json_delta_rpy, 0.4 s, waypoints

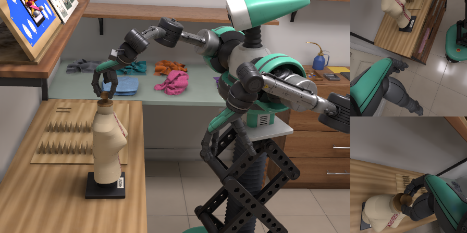R 583 43 369, 2 1 -100, 69 -73 1, 24, tips 15 28 124, 24 67 125, 7 68 125, -10 43 56, -22 42 51. L 338 495 361, -23 27 -93, -60 72 36, 96, tips 15 12 123, 21 -106 124, 4 -106 125, -13 -107 122, -28 -104 102. Base. Camera 843 1387 910, -32 -85 -41, -94 33 6

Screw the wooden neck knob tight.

{"right": {"position": {"x": -0.2, "y": -1.7, "z": -0.4}, "rotation": {"roll": 0.0, "pitch": 0.2, "yaw": 0.1}, "grip": 0.10, "thumb": {"thumb_x": 3.0, "thumb_y": 20.0, "thumb_z": -6.0}, "index": {"index_x": -1.7, "index_y": -10.7, "index_z": -3.0}, "middle": {"middle_x": -1.2, "middle_y": -10.0, "middle_z": -3.0}, "ring": {"ring_x": -0.1, "ring_y": 0.4, "ring_z": -0.3}, "little": {"little_x": 0.4, "little_y": 0.0, "little_z": 0.0}}, "left": {"position": {"x": -0.1, "y": -1.1, "z": 0.7}}, "base": {"forward": 0.0, "left": 0.1, "turn_left": 0.0}}
